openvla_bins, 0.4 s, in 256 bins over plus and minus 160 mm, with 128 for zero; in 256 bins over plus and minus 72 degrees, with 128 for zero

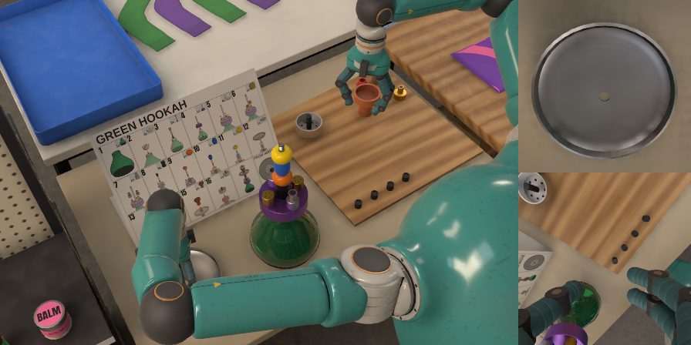R 228 -154 1356, 3 69 72, 93 25 -27, 44, tips 0 -31 145, 12 30 147, -12 30 147. L -168 218 1373, 6 64 76, -31 -72 63, 126, tips 0 101 126, 12 -100 130, -12 -102 129. Base. Camera 1231, -5 -64 -76

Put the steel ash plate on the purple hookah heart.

173 104 199 127 104 99 88 128 128 128 128 128 128 128 128 128 128 128 128 128 128 128 255 128 128 128 128 128 128 128 128 128 128 128 128
